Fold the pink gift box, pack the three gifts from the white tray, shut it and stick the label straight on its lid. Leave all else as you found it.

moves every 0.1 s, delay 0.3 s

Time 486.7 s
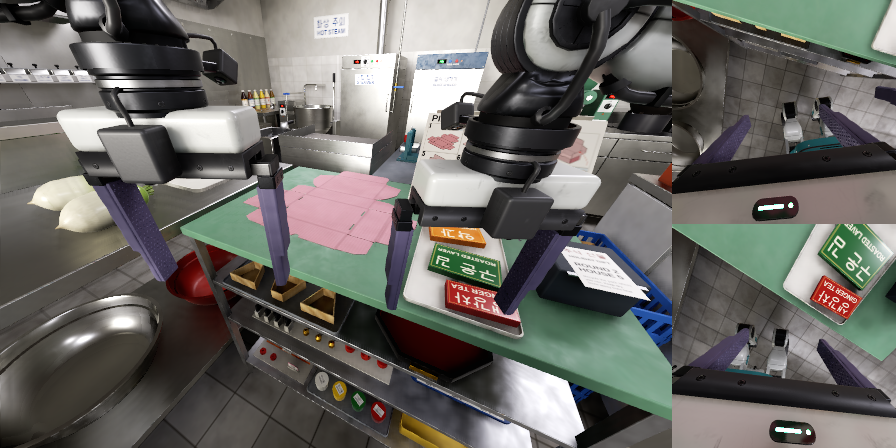C533 R536562297500600500600500495128e606507272 L468551299500600500600500495128e399497273 E503532

hold
R500498500 L500498500
R500493500e500493500 L500493500e500493500
R500487500e500486500 L500487500e500486500
R500481500e500481500 L500482500e500481500
R500477500e499479500 L500477500e501479500
R500475500e499478500 L500475500e501478500
R500477500e499478500 L500476500e501479500
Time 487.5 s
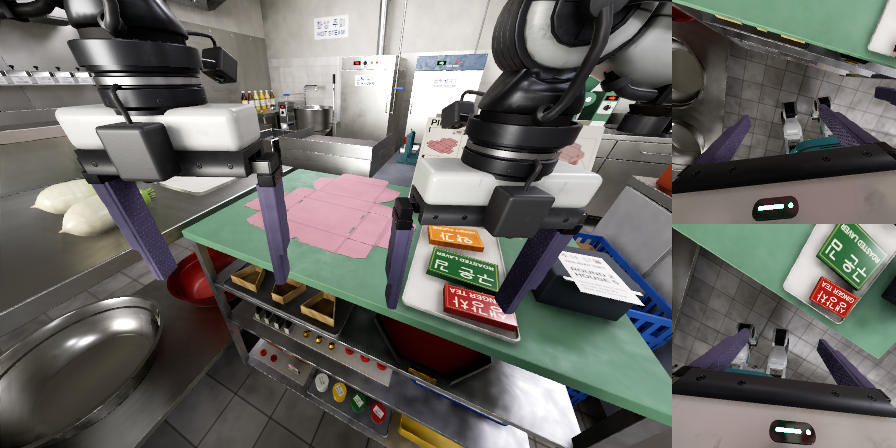C533 R536562297500600500600500495128e606508272 L468550299500600500600500495128e399498273 E503532

R500479500e500479500 L500479500e500480500
R500480500e500480500 L500480500e500480500
R500480500e500480500 L500480500e500480500
R500480500e500480500 L500480500e500480500
R500481500e500480500 L500481500e500480500
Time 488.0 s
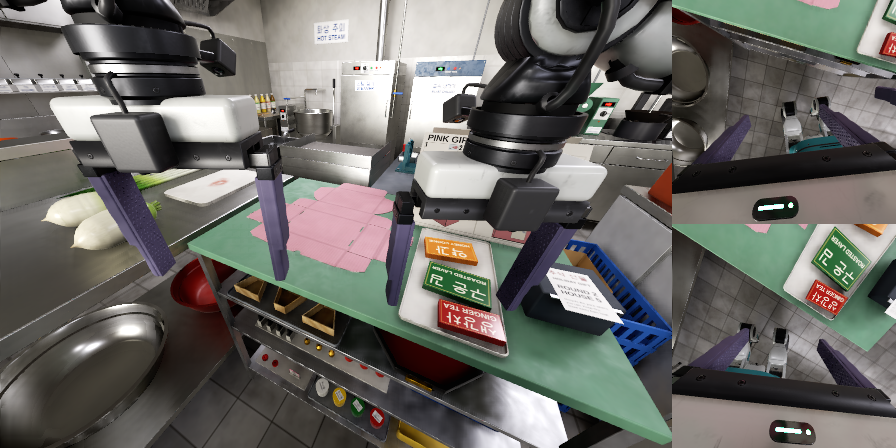C533 R536560297500600500600500495128e605508272 L468549299500600500600500495128e399498273 E503532

R500482500e500481500 L500482500e500480500
R500481500e500481500 L500481500e500480500
R500480500e500481500 L500480500e500480500
R500481500e500481500 L500481500e500481500
R500483500e501482500 L500483500e499482500
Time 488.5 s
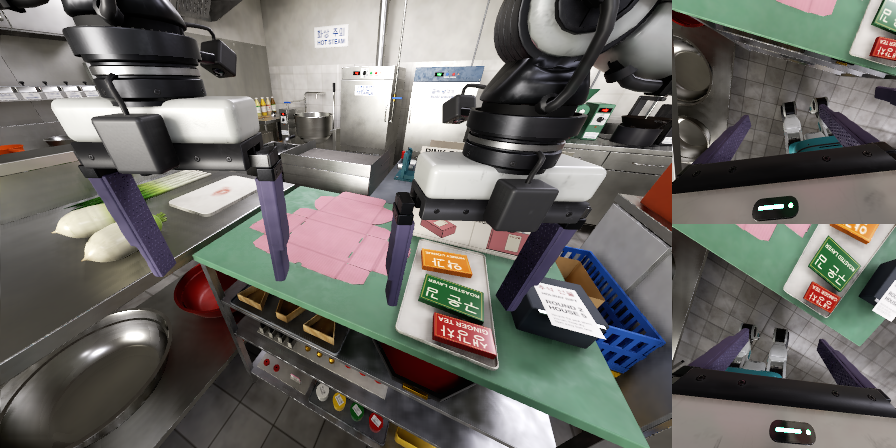C533 R536560297500600500600500495128e605508272 L468549299500600500600500495128e399498273 E503532

R500487500e501483501 L500487500e499483501
R500493500e501488501 L500492500e499488501
hold
R500499500 L500500500
hold
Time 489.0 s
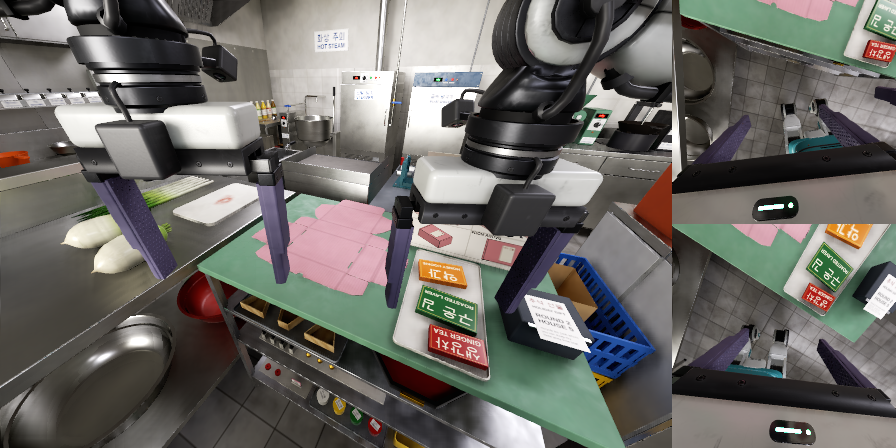C533 R536562297500600500600500495128e605508273 L468550299500600500600500495128e399498273 E503532

hold
hold
B500500502
B500500508
B500500517
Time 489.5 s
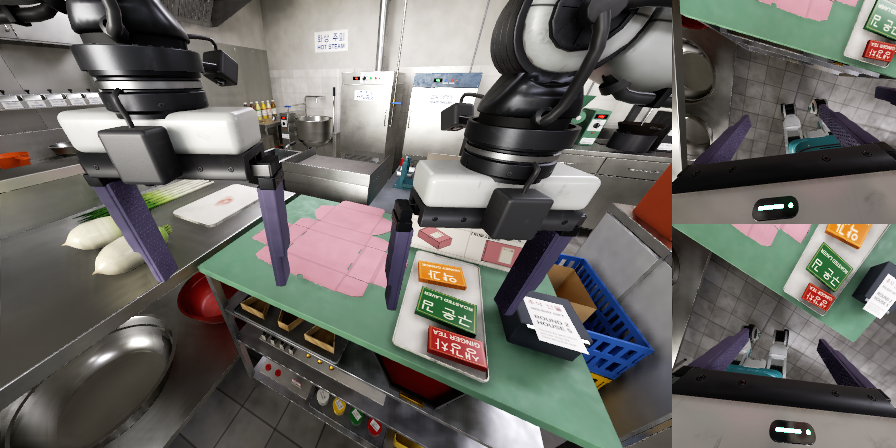C533 R536562297500600500600500495128e606507273 L468551299500600500600500495128e399498273 E503532

B500500526
L499500500 B500500534
R499500500 B500500542
B500500550
B500500557
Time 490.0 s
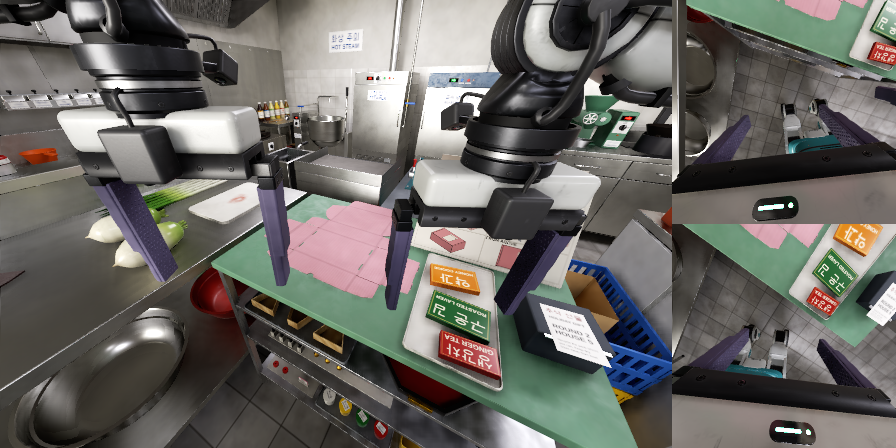C533 R536562297500600500600500495128e606507271 L468551299500600500600500495128e400498274 E503532

B500500563
B500500568
L499500500 B500500572
B500500575
R499500501 B500500578
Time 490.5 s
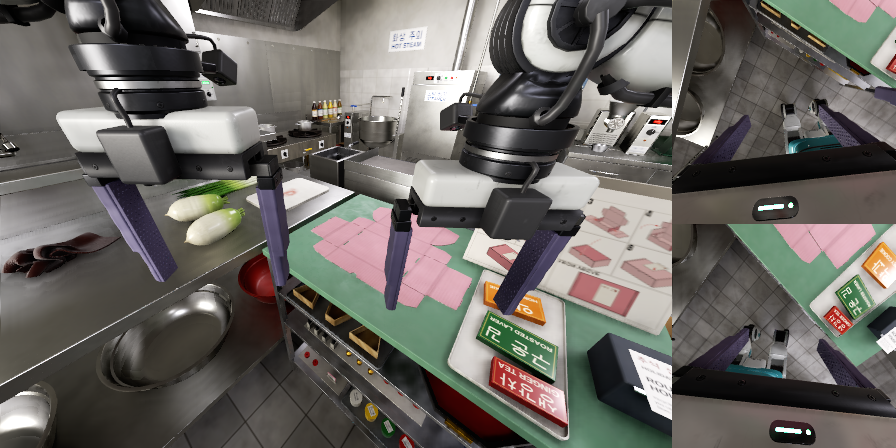C533 R536562297500600500600500495128e607507270 L468551299500600500600500495128e400498276 E503532

B500500580
R500500500 B500500580
B500500579
B500500578
B500500576
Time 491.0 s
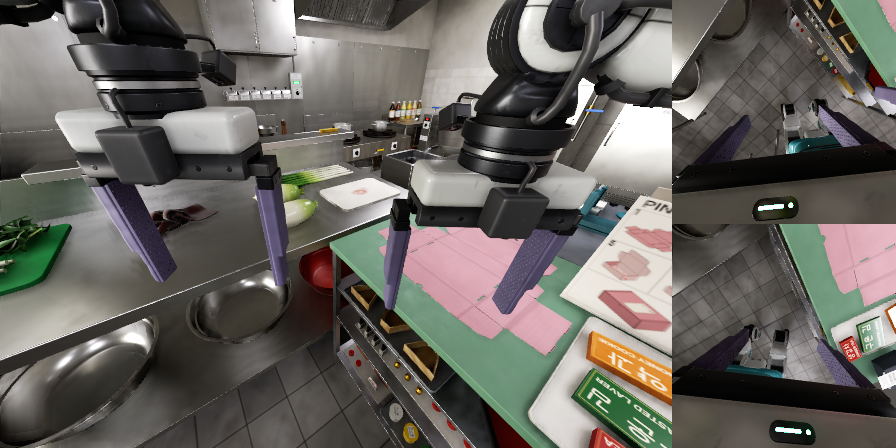C533 R536562297500600500600500495128e607507269 L468551299501600500600499495128e400498276 E503532

B500500573
B500500568
B500500563
B500500557
B500500550
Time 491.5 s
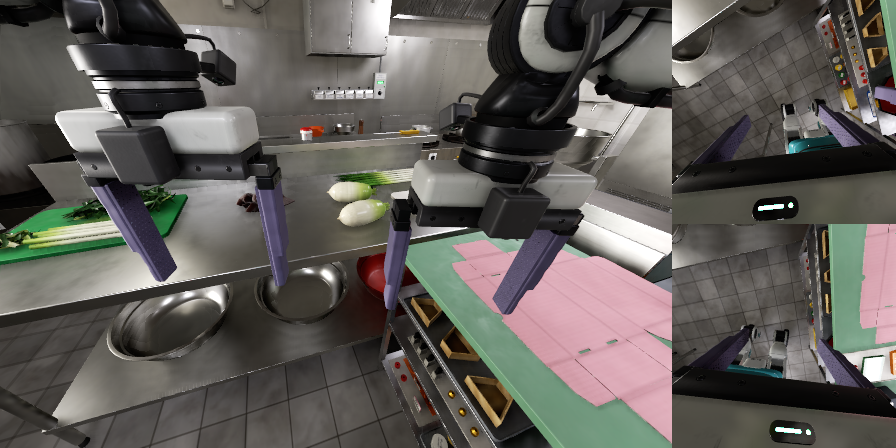C533 R536562297500600500600500495128e607507270 L468551299501600500600499495128e400498276 E503532

B500500542
B500500534
R501500500 L501500500 B500500526
B500500518
R501500499 L501500500 B500500509
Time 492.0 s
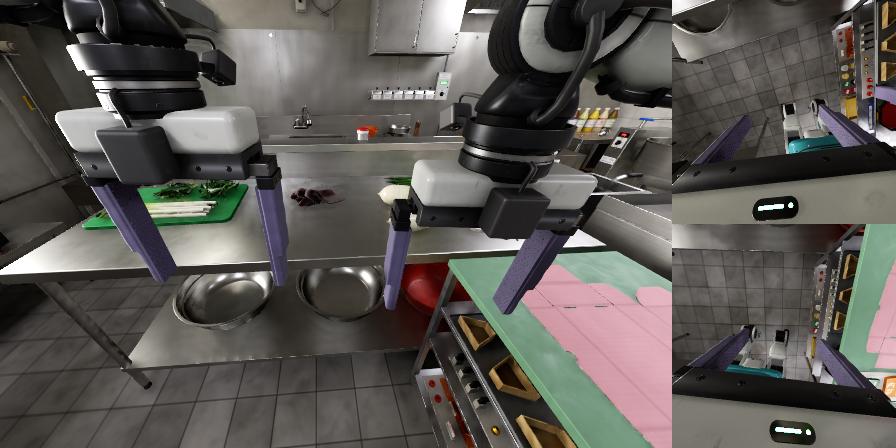C533 R536562297500600500600500495128e606507271 L468551299501600500600499495128e399498274 E503532

B504500502
B513500500
B526500500
R500501503 B538500500
B549500499
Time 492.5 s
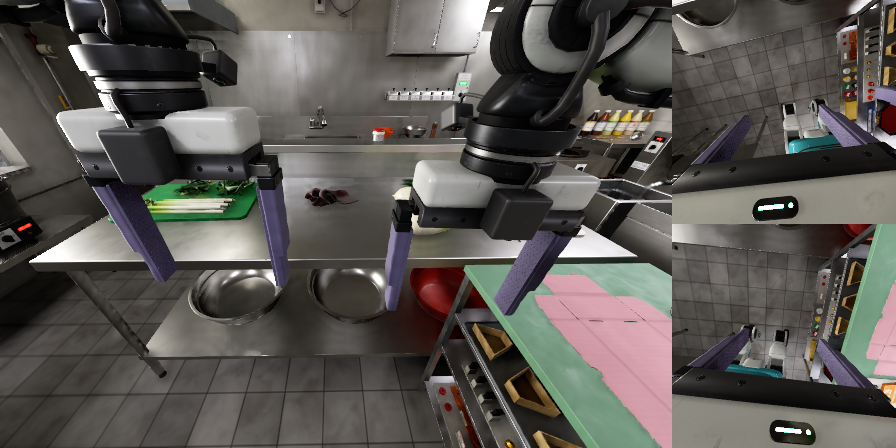C533 R536562297500600500600500495128e605508273 L468551299500600500600500495128e399498273 E503532

B556500499
L501500501 B560500500
B562500500
B561500499
B557500499
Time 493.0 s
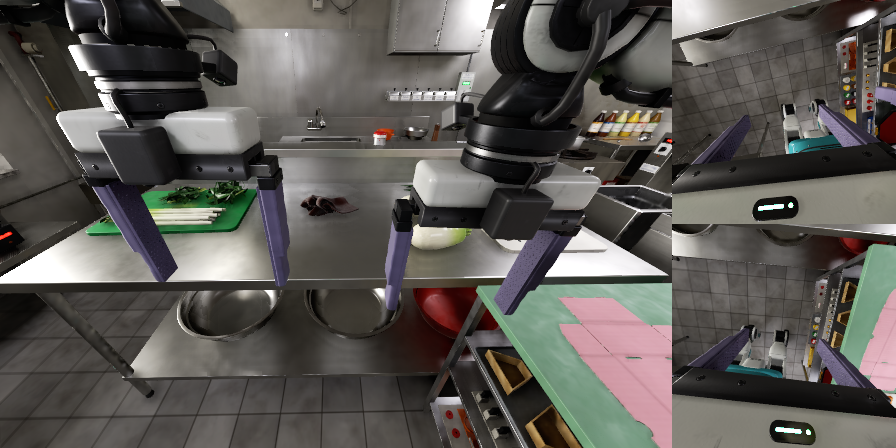C533 R536562297500600500600500495128e605507269 L468551299500600500600500495128e399498270 E503532

B550500500
B541500500
B530500500
B518500500
B506500499
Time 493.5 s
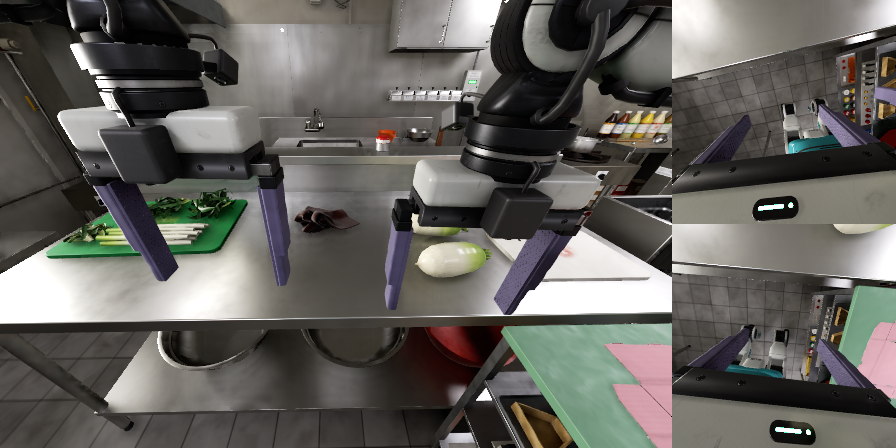C533 R536562297500600499600500495128e605507270 L468551299500600500600500495128e399497270 E503532

B500500495
B500500489
B502500481
B504500474
R501500500 B505500468
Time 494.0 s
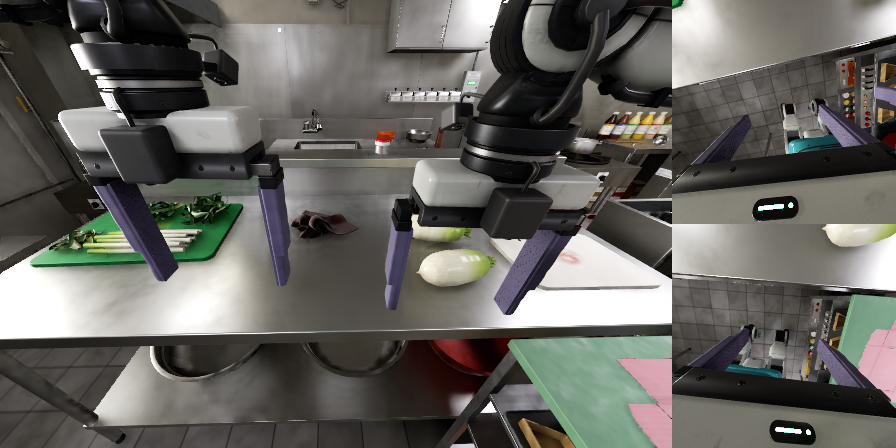C533 R536562297500600500600500495128e605508273 L468551299500600500600500495128e399498273 E503532

B505500461
B505500455
B506500449
B507499444
L501500501 B508499439
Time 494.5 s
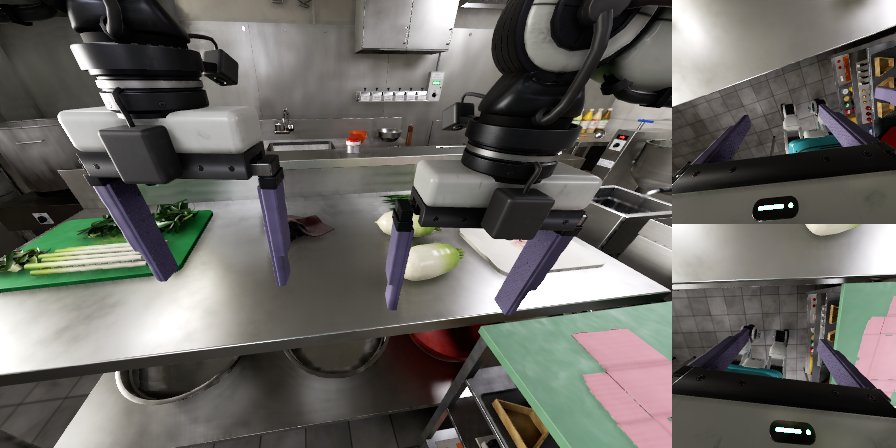C533 R536562297500600500600500495128e605507274 L468551299500600500600500495128e398498271 E503532

R501500500 B508500434
B508500430
B508499427
B509499424
B509499421
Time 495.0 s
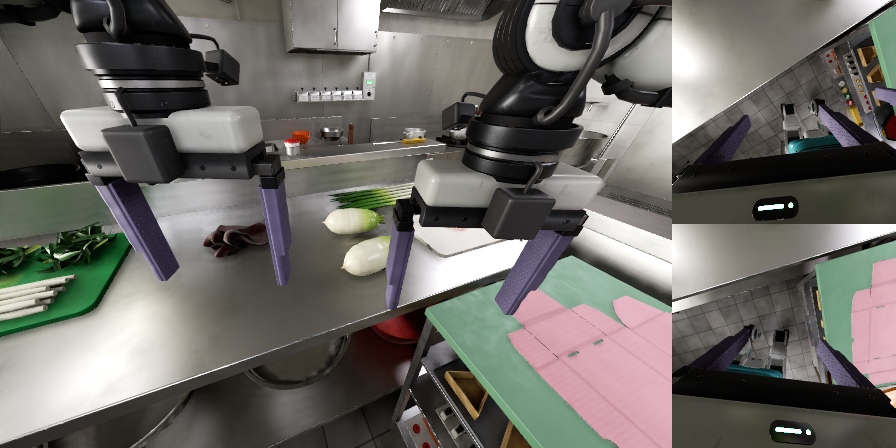C533 R536562297500600500600500495128e604507275 L468551299500600500600500495128e398497270 E503532

B509499419
B509499418
B510500417
B510500417
R500500500 B510499418
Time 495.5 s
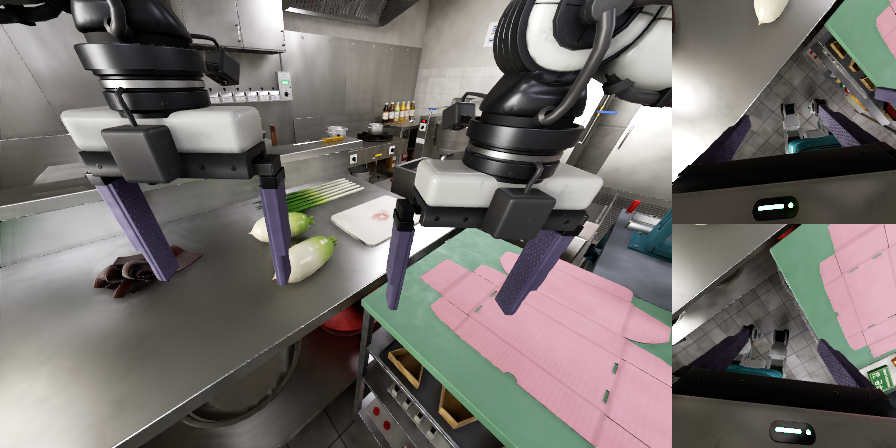C533 R536562297500600500600500495128e604508275 L468551299500600500600500495128e397497270 E503532

B509499419
B509499421
B509500424
B509500427
B508499430
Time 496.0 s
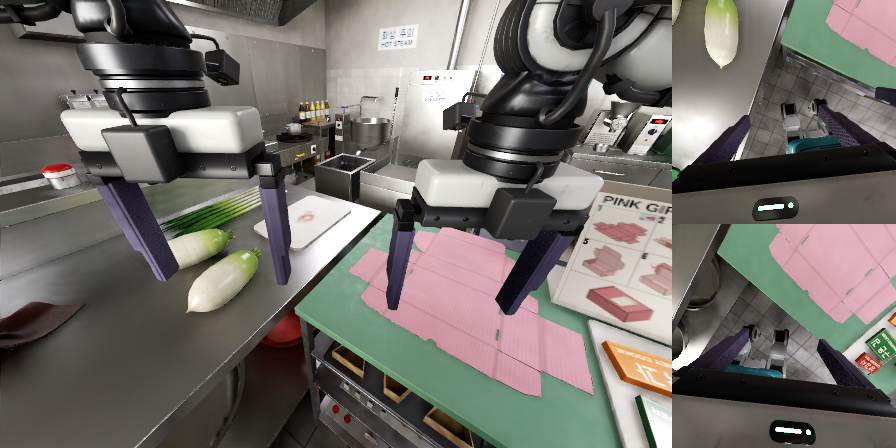C533 R536562297500600500600500495128e604508275 L468551299500600500600500495128e397497270 E503532

B507499434
B507500439
B507500444
B506500450
B505500455
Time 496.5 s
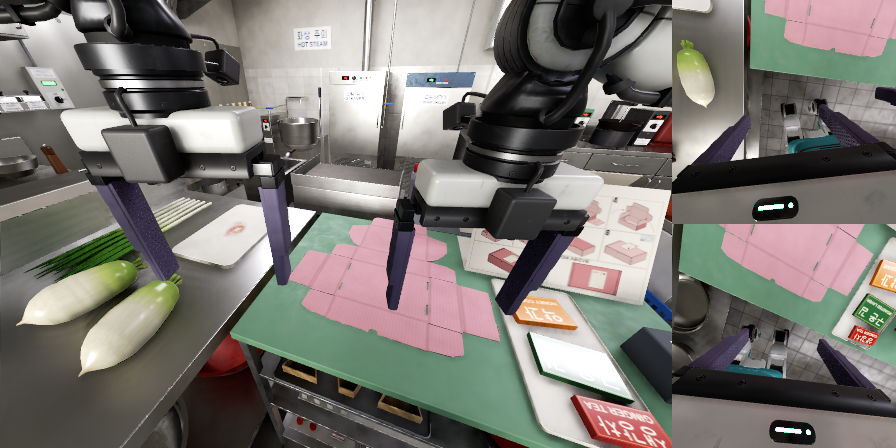C533 R536562297500600500600500495128e604508274 L468551299500600500600500495128e398497271 E503532

R500500500 L500500499 B504500461
R499500500 B504499468
L499500500 B503499475
B502500482
R499500500 L499500499 B501501489
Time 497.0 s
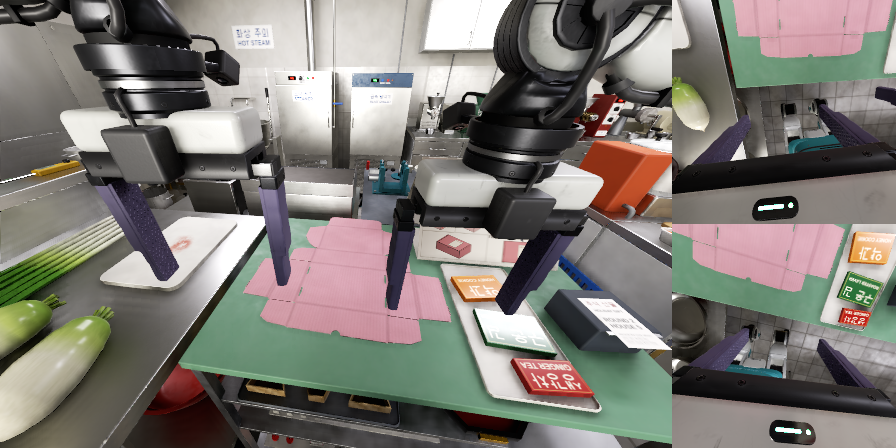C533 R536562297500600500600500495128e605508273 L468551299500600500600500495128e398497272 E503532

hold
hold
hold
hold
E498502
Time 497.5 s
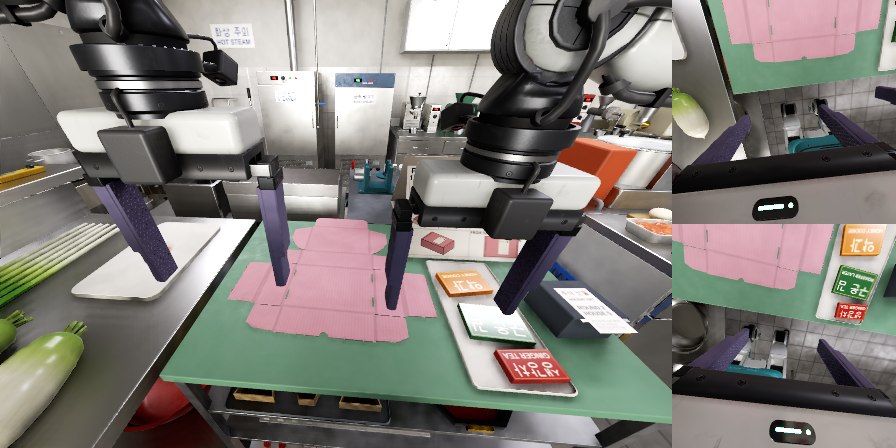C533 R536562297500600500600500495128e606508272 L468551299500600500600500495128e399498273 E503532

E482513
E456532
E434548
E431550
E451536
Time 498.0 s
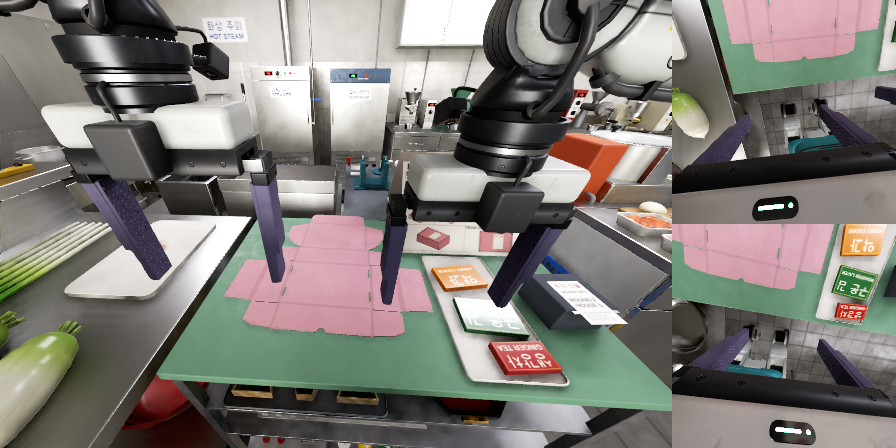C534 R533561299500600500600500499128e604507277 L465550298500600500600500499128e397497269 E501534

hold
hold
hold
hold
hold
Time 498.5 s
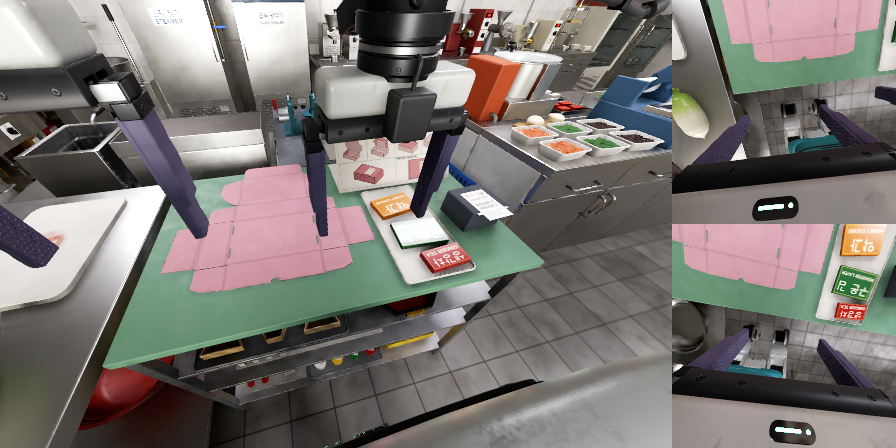C546 R513557306500600500597500526128e587503304 L448546287500600500597500526128e390493241 E485546

hold
hold
hold
R499501498499500501500
R498503496497501502500
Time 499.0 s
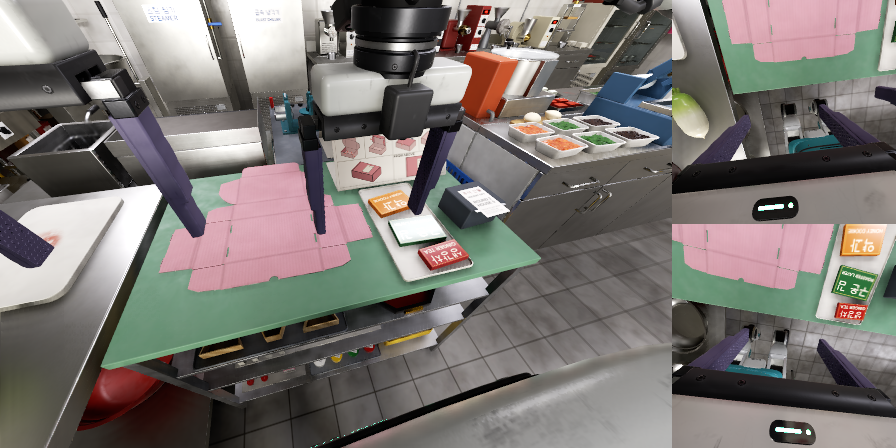C546 R513557306500600500596500526128e587503305 L448546287500600500596500527128e390493241 E485546

R497505494495502502500
R497506493494502503500e503512505
R496506491492502504500e505516506
R496506488490503505500e506518506
R494507486489504505500e507517505
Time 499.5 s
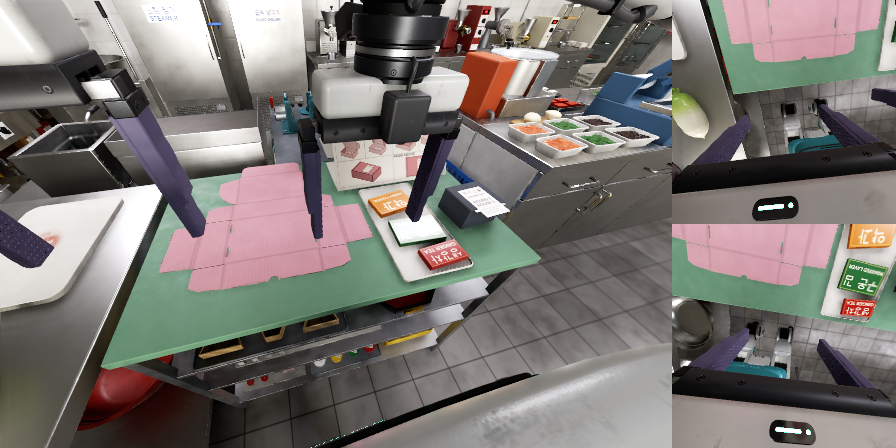C546 R512559304497600495597504524128e587504305 L448546287500600500596500527128e390493241 E485546

R494507485487505506500e507520505
R494506484486505506500e509524505
R494505484484506507500e510526504
R494504483483507507500e511529503
R494502483482509507500e511530501
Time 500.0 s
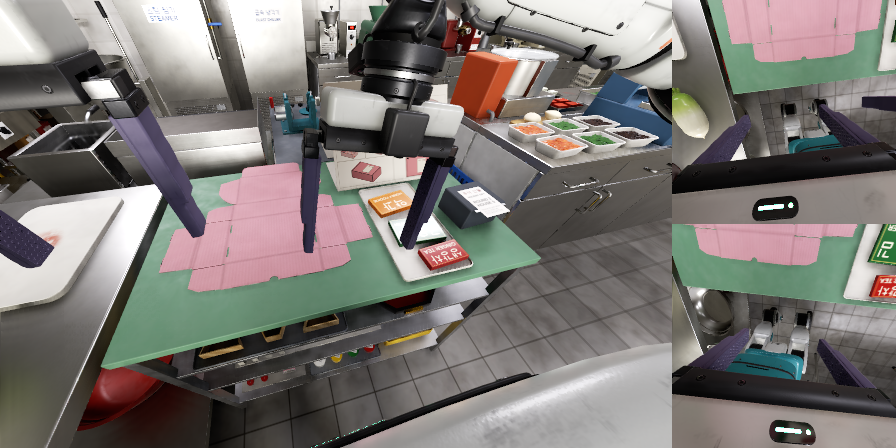C546 R509562297486596475597518515128e590514308 L448546287500600500596500527128e390493241 E485546

R494501483481509506500e513530499
R494498485479510506500e514531497
R495496487478511506500e516531494
R497495489478512506500e517531491 Le500501501
R498494492477513505500e518531488
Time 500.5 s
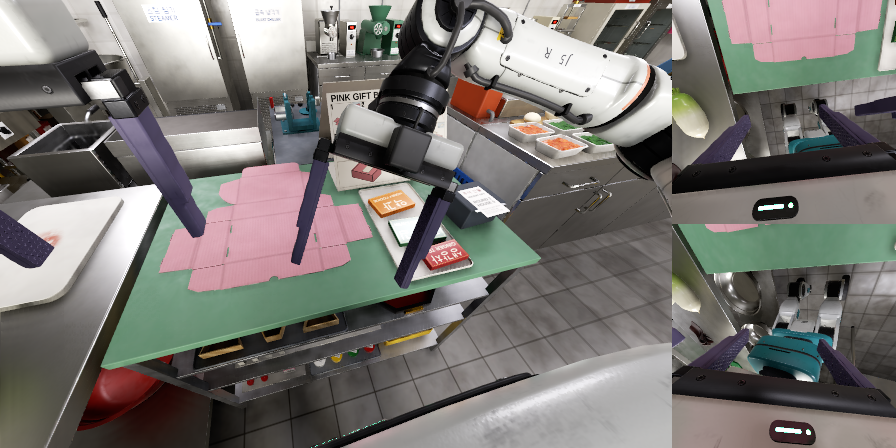C546 R505564288469580448595531491128e597529309 L448546287500600500596500527128e390493241 E485546

R499493495476514504500e519529485
R500492498475514503500e519528483
R501491501475515502500e518526481
R502492505475515501500e519521479
R504494508475515501500e520518476
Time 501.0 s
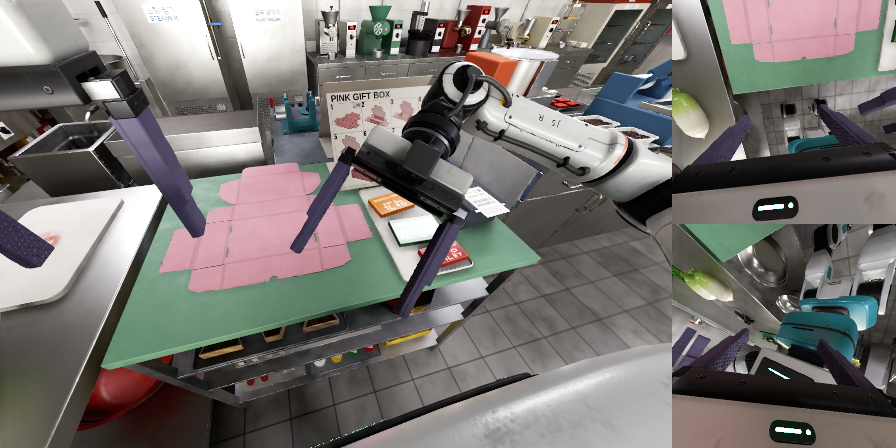C546 R504560283447548430584528454128e606546304 L448546287500600500596500527128e390493241 E485546

R505495511475515500500e520515475
R507496513475515499500e519512474
R508498516475515498500e518509474
R509501518476515497500e517504474
R509503519476514496500e517499475
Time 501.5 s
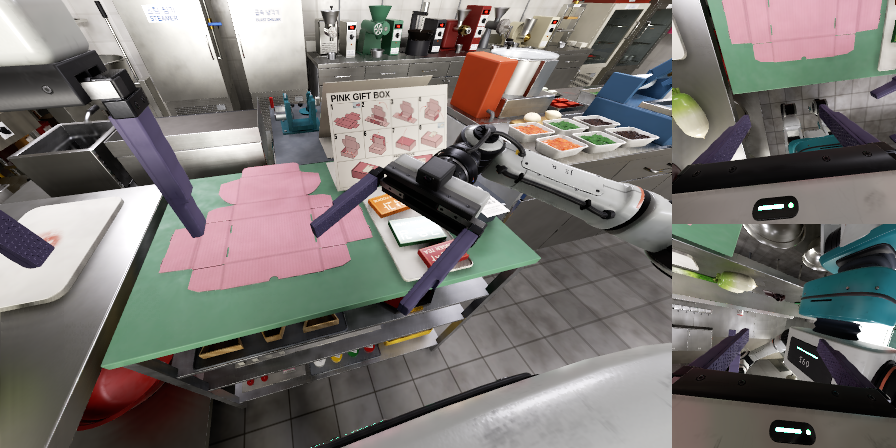C546 R506557288426514435566499425128e617557291 L448546287500600500596500527128e390493241 E485546

R510505518476514495500e514497477
R511507519477513495500e514493478
R511509519478512495500e513490480
R510511518478512494500e511487483
R510513517479511493500e510485485
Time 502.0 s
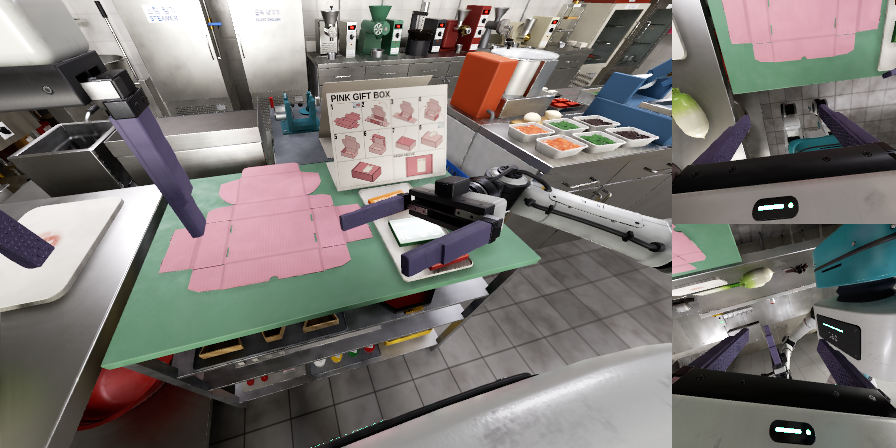C546 R511558297410494457542457420128e626559277 L448546287500600500596500527128e390493241 E485546

R510514516480510494500e508484488
R509515515480510494500e506484490
R508516514481509493500e505484492
R507516512482508493500
R506516510483507494500
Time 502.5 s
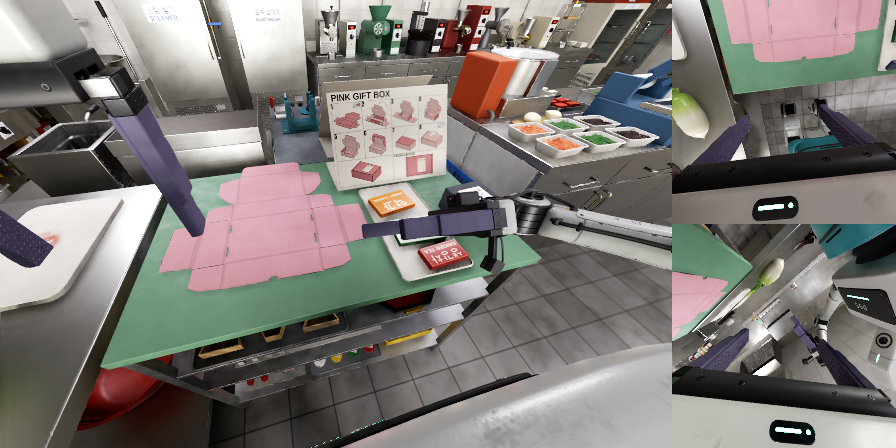C546 R517564307402492480519424438128e632551268 L448546287500600500596500527128e390493241 E485546

R505517509484506494500
R505517508485506494500
R504516506487506495500e500485503
R502516505488505495500e499487505
R502515504488504495500e498490504
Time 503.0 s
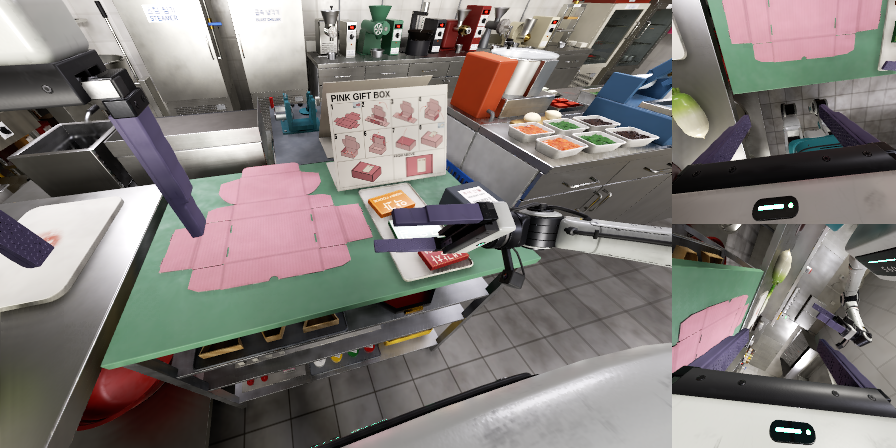C546 R521574313400500495501406465128e634542266 L448546287500600500596500527128e390493241 E485546

R502513503489503496500e499490504
R501512502491503497500e497490507
R500512501492503497500
R500510501493502497500
R500508501494501497500e499495503
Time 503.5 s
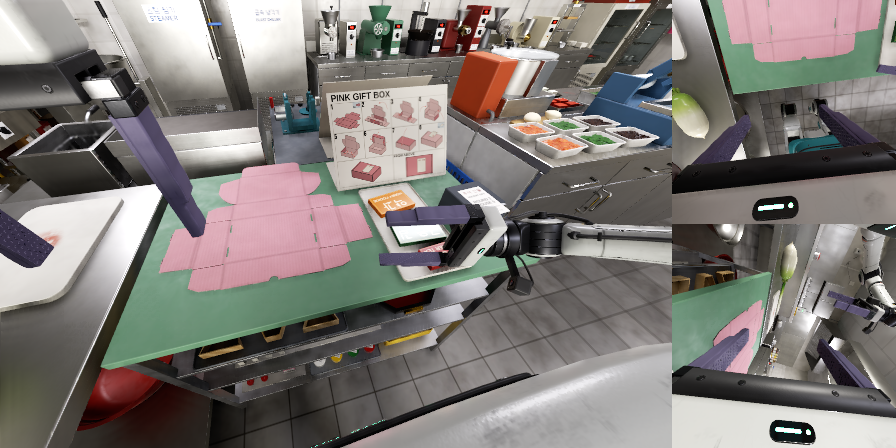C546 R522582316400508502491401488128e633536268 L448546287500600500596500527128e390493241 E485546

R500506500496501498500e498494504
R500505500497501499500e498495504
R500503500498501499500e498498503
Re499499501
hold
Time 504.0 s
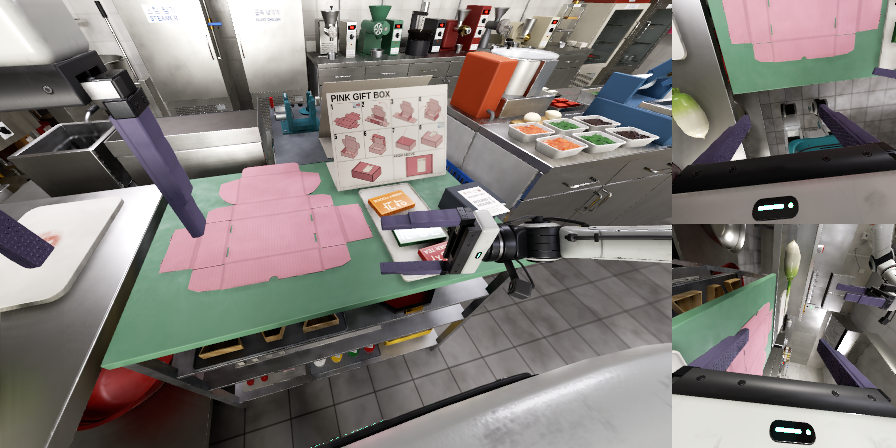C546 R522586316401513504487401499128e632533270 L448546287500600500596500527128e390493241 E485546

hold
hold
hold
L502501500500500499500
L507503499499500497500
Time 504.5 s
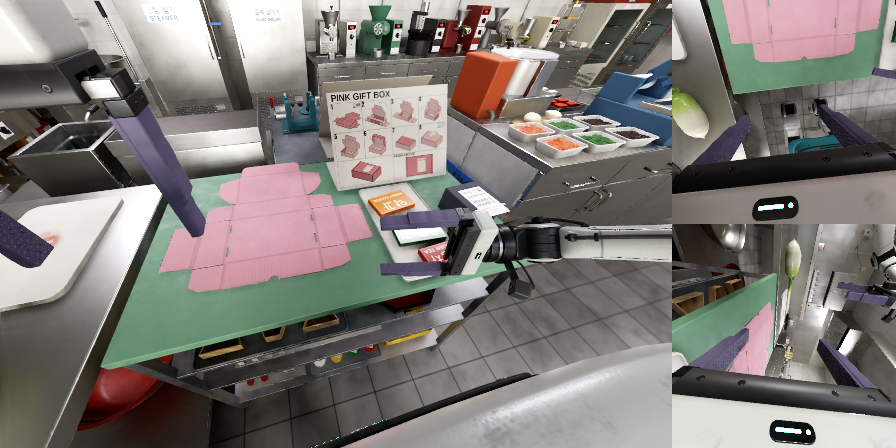C546 R522587316401514505486401501128e632532271 L448546287500600500596500527128e390493241 E485546

L513505498498499494500
L518507498497499491500e497504501
L524508497497498488500e496506501
L529508496496497485500e494509503
L534506495494496482500e493511504
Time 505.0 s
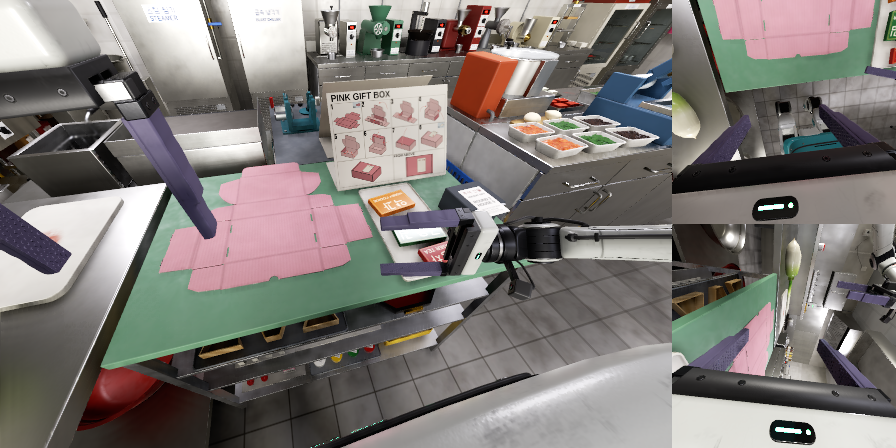C546 R522587316401514505486401501128e632532271 L452547286507600498596494528128e390494242 E485546

L539504495493495480500e493513504
L543501495492493478500e493515505
L545496495490491476500e491517504
L545490497489489474500e490519504
L544484501487486472500e490521503
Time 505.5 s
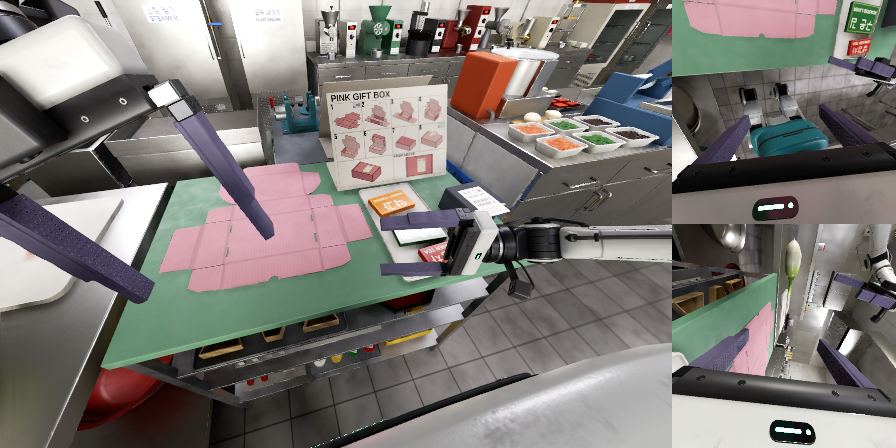C546 R522587316401514505486401501128e632532271 L470551284538592490587468537128e387499244 E485546

L542479506485484471500e490523503
L538474513483481471500e491523503
L531471521480478472500e491523502
L522472530477476472500e491525501
L513476539475474473500e491527500
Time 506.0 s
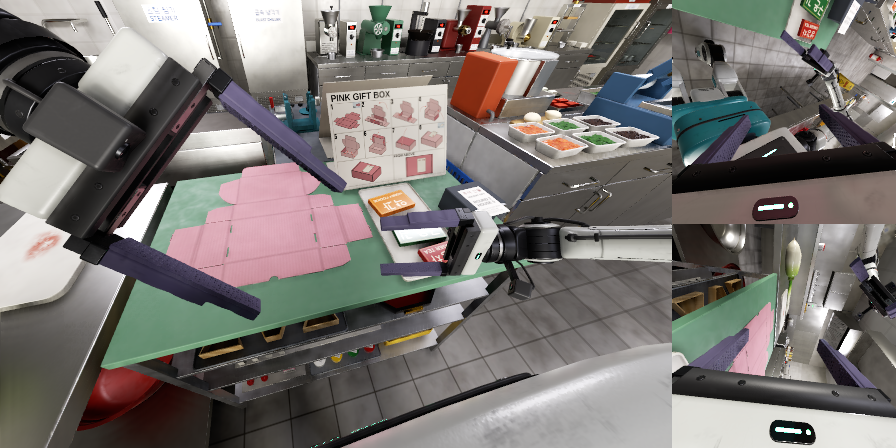C546 R522587316401514505486401501128e632532271 L494543285580558487551445566128e382509246 E485546

L502483547473472474500e491527498
L491492553471470476500e491527496
L480506557468469478500e492527495
L470519559466468480500
L461529560465467482500
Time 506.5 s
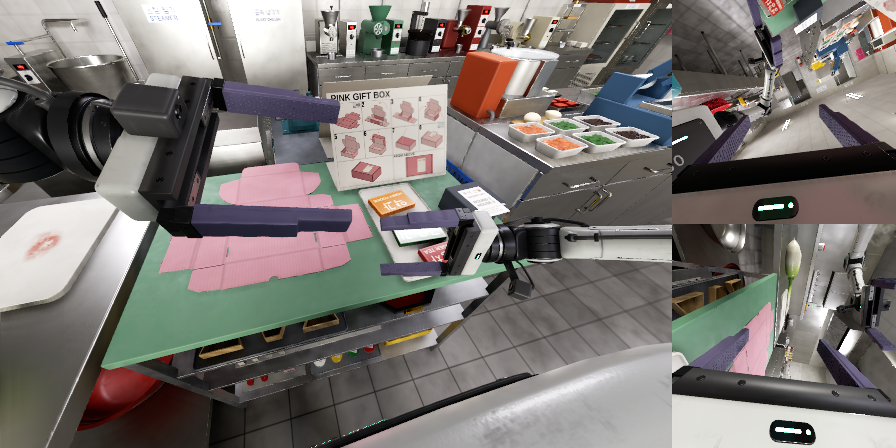C546 R522587316401514505486401501128e632532271 L502531305598512517487475596128e378522247 E485546

L451533559463466481500
L441533559462465479500e496525496
L434531555462465476500e498525497
L433532545462467475500e500524498
L436533532463469475500e500522498
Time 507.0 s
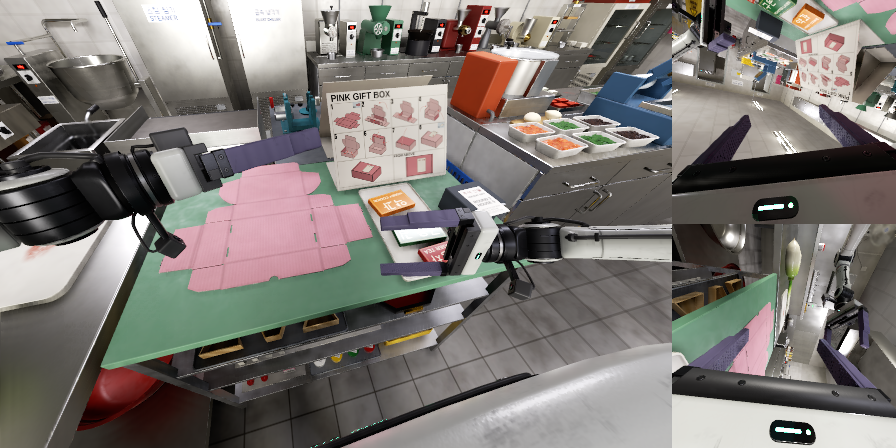C546 R522587316401514505486401501128e632532271 L481544337573508568438549561128e374535244 E485546

L443538517463472475500e500520497
L452541503463475475500e502520499
L462541491464479476500e501518497
L473540481466483477500e501517496
L482535474467486478500e501516495
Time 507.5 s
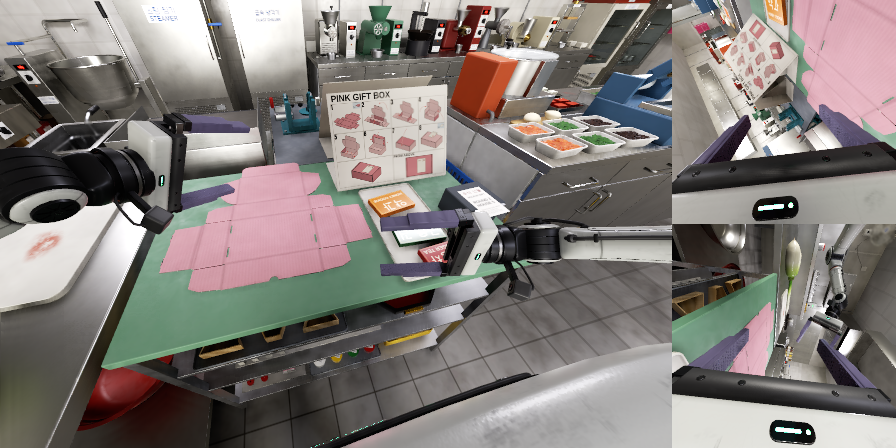C546 R522587316401514505486401501128e632532271 L447564355538541583462589474128e374547242 E485546

L490528468468489480500e502514497
L496521465471492481500e502514496
L500515465474494483500e501512495
L501509466476496484500e501510496
L503504468479498486500e502509498
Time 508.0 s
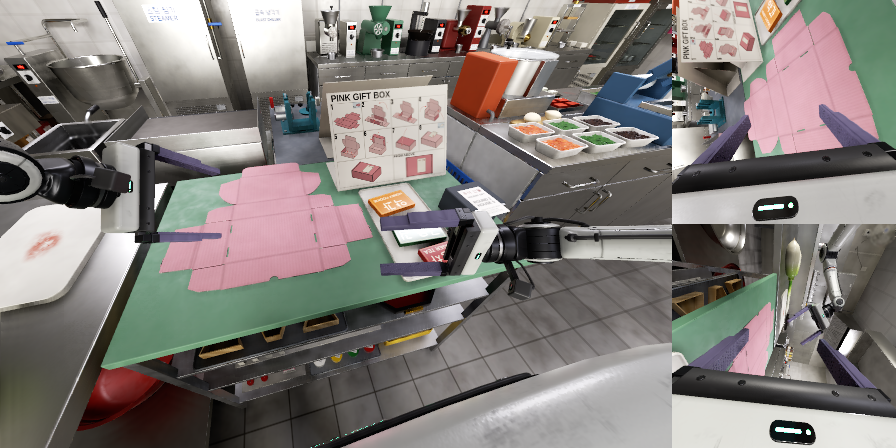C546 R522587316401514505486401501128e632532271 L436583341542571557511558419128e375556240 E485546

L503501471482499488500e501508496
L503498475485500489500e501507497
L502496479488501491500e501506498
L502496483491501493500e502505500
L502497488493501495500
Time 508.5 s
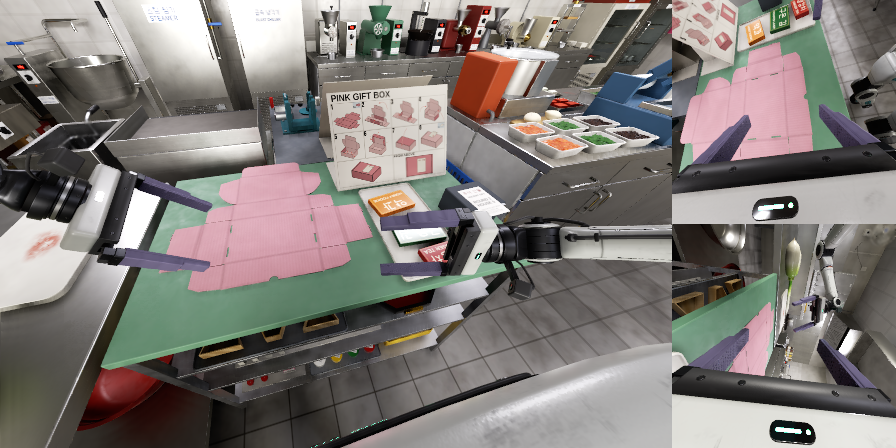C546 R522587316401514505486401501128e632532271 L437586323560574530527516405128e375562237 E485546

L501499492496501497500
L500499497
L499500499499500500500
L500500500
hold
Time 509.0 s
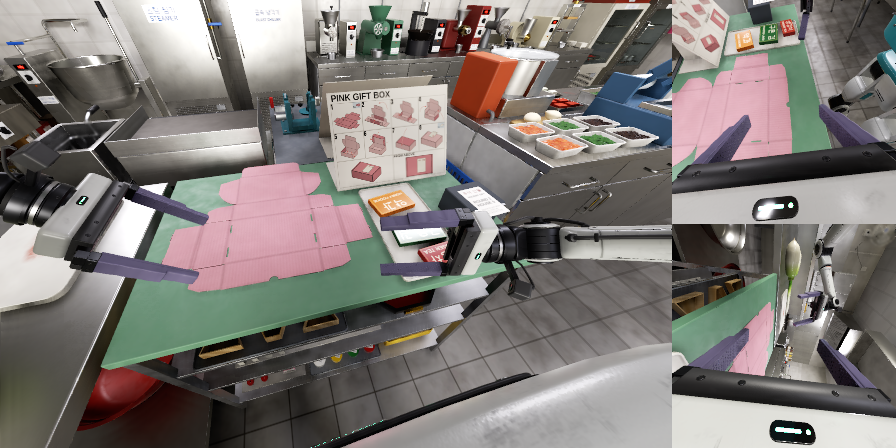C546 R522587316401514505486401501128e632532271 L438585316568571519526501404128e375565236 E485546

R500500500500500500460 L500500500500500500468
R497506491500503501460 L504505511500500501500
R493515478501507503460 L510514527500500503500
R492520470501510505460 L514520536499499504500
R492522468501511505460 L514521539499498504500
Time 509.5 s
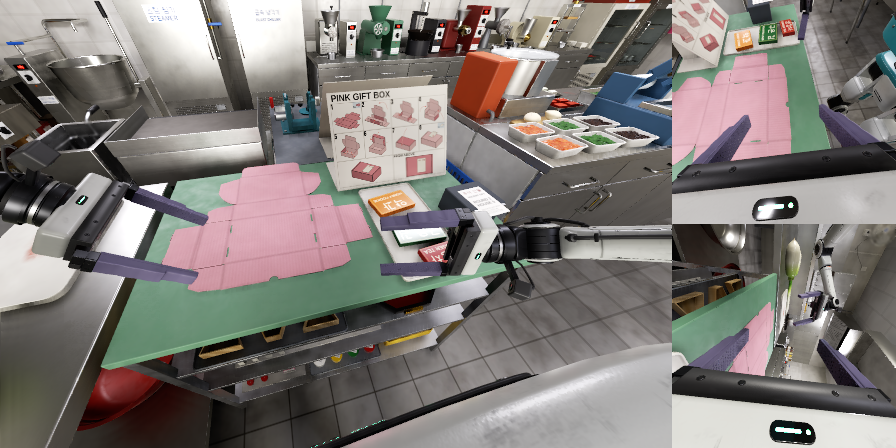C546 R522587315401514506486401501125e632532271 L438585317568571519527500404128e375564236 E485546

R491522467501511504460 L514521539499498505500
R491522466501511504460 L514520539500499505500
R492523468501511504475 L514520539500499505500
R492525471501511504500e501547465 L513521538500498505500
R491529480501508503500e496549463 L513521538500498505500
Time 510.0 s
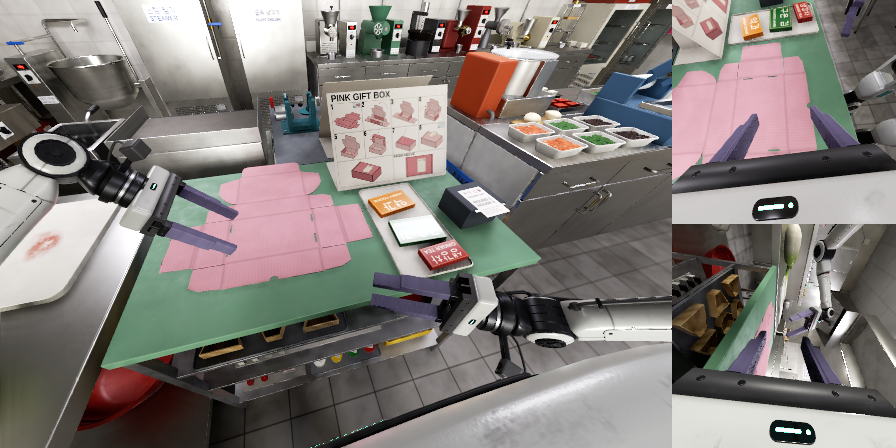C546 R517599299403505525495400501054e634542265 L446595336563576517527499404096e386566253 E485546

R491536490e490544474 L513520539499498505500
R484536501e486541486 L511526532
R476529509e482540493 L506535520501499502500
R479517509500500499500e485528498 L502532510501499502500
R490507504 L500519504
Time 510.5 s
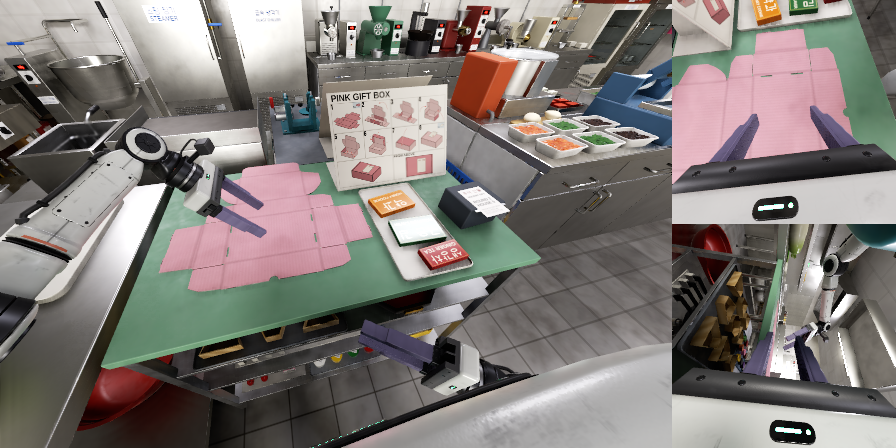C546 R512615288408499539501400500040e632567249 L453606357556581516529499404096e403563271 E485546

L500509501
L500507500
L499505500
hold
hold
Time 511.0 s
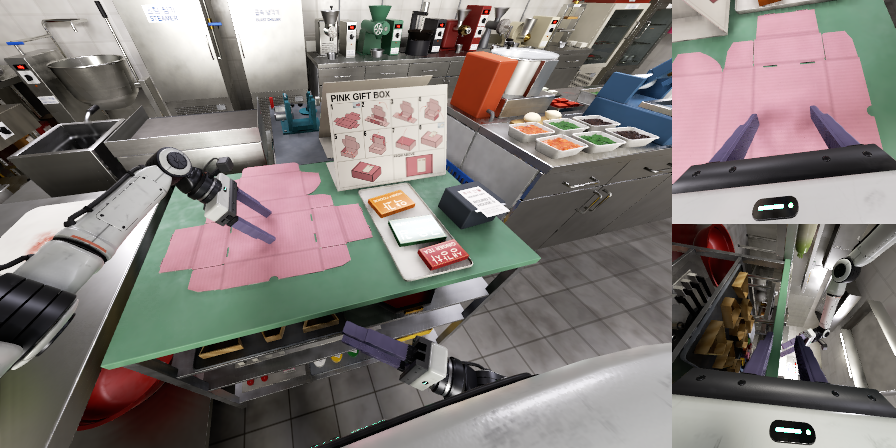C546 R505622291408500539500400500040e627579247 L454618360555582517529500404096e410565274 E485546

hold
L500502500
L500505500
L500507500
L500509500
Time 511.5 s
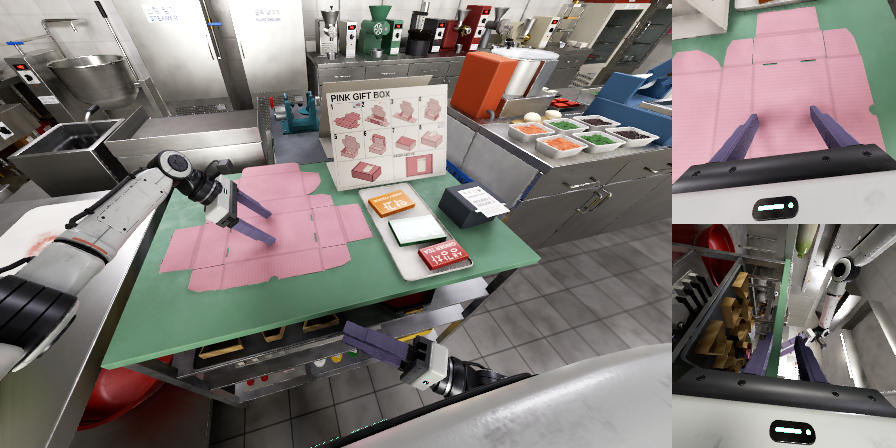C546 R505622291408500539500400500040e627579247 L454619360555582517530500404096e410566274 E485546

L502509495
L503510488
L505510480
L507510474
L507511470
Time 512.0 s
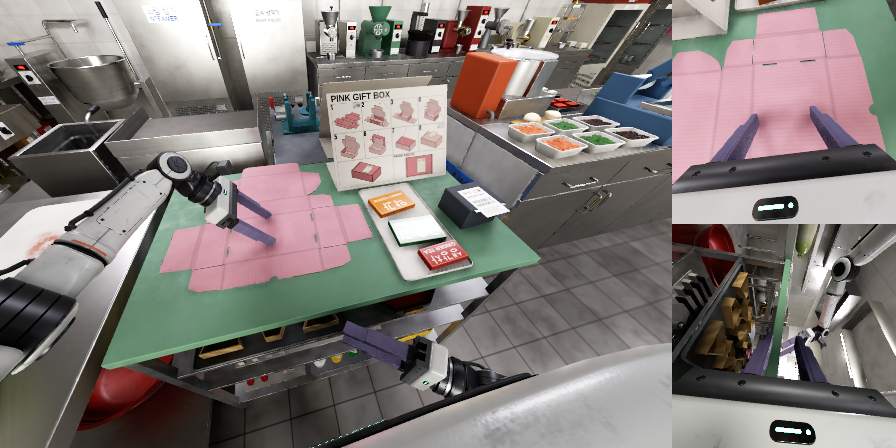C546 R505622291408500539500400500040e627579247 L454619360555582517530500405095e410566274 E485546

L507511468
L508511466
L509510464
L510510463
L510510463
